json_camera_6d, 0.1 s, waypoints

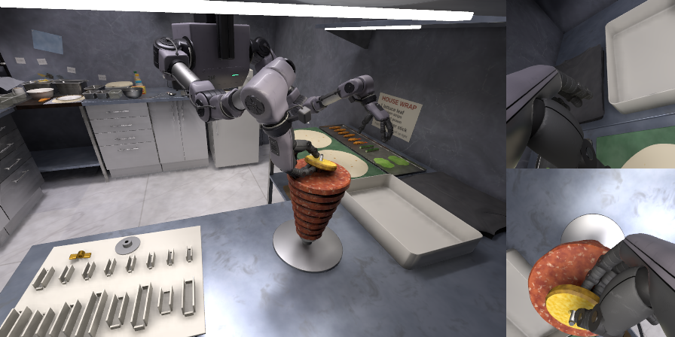R 148 -17 592, 80 14 59, -33 92 23, 19, tips 15 29 124, 22 63 125, 5 62 126, -12 42 56, -28 39 51. L 522 -146 1034, -1 87 50, -63 -39 67, 96, tips 15 12 123, 26 -105 124, 5 -106 125, -16 -106 122, -40 -102 103. Base. Camera 590, 1 -87 -50
{"right": {"position": [0.148, -0.017, 0.592], "rotation": [0.510, 0.378, -0.773, -0.328, 0.916, 0.232], "gripper": 0.019, "thumb": [0.015, 0.029, 0.124], "index": [0.022, 0.063, 0.125], "middle": [0.005, 0.062, 0.126], "ring": [-0.012, 0.042, 0.056], "little": [-0.028, 0.039, 0.051]}, "left": {"position": [0.522, -0.146, 1.034], "rotation": [-0.780, 0.304, -0.547, -0.626, -0.392, 0.674], "gripper": 0.096, "thumb": [0.015, 0.012, 0.123], "index": [0.026, -0.105, 0.124], "middle": [0.005, -0.106, 0.125], "ring": [-0.016, -0.106, 0.122], "little": [-0.040, -0.102, 0.103]}, "base": [0.000, 0.000, 0.000]}

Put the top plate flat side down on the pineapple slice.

{"right": {"position": [0.148, -0.018, 0.592], "rotation": [0.505, 0.379, -0.775, -0.329, 0.915, 0.233], "gripper": 0.018, "thumb": [0.015, 0.029, 0.124], "index": [0.022, 0.064, 0.125], "middle": [0.005, 0.062, 0.126], "ring": [-0.011, 0.041, 0.057], "little": [-0.028, 0.039, 0.051]}, "left": {"position": [0.522, -0.146, 1.034], "rotation": [-0.780, 0.304, -0.547, -0.626, -0.392, 0.674], "gripper": 0.096, "thumb": [0.015, 0.012, 0.123], "index": [0.026, -0.105, 0.124], "middle": [0.005, -0.106, 0.125], "ring": [-0.016, -0.106, 0.122], "little": [-0.040, -0.102, 0.103]}, "base": [0.000, 0.000, 0.000]}
